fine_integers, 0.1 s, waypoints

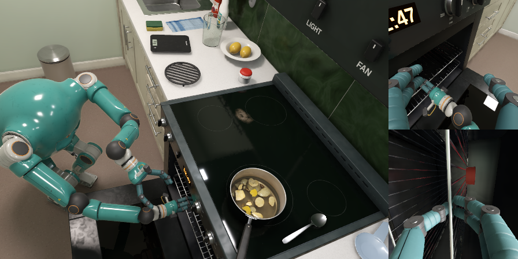R 849 -3 542, 67 71 -23, 14 17 97, 0, tips 0 -10 145, 12 8 146, -12 7 146. L 744 -140 799, 82 -10 -57, -14 -99 -2, 104, tips 0 61 146, 12 -60 147, -12 -60 147. Camera 975 -590 1764, -18 63 -75, 92 38 10
84905,-256,54230,7788,20009,15807,43,0,-990,14512,1152,785,14622,-1152,742,14604,74372,-14045,79915,27348,-2057,14376,10425,0,6142,14564,1151,-5993,14663,-1152,-5993,14663

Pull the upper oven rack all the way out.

83262,-1823,54218,7782,20038,15687,0,0,2154,12435,1151,-1674,13256,-1151,-1665,13244,74395,-14067,79893,27293,-1942,14410,10361,0,6076,14560,1151,-6028,14656,-1152,-6028,14656
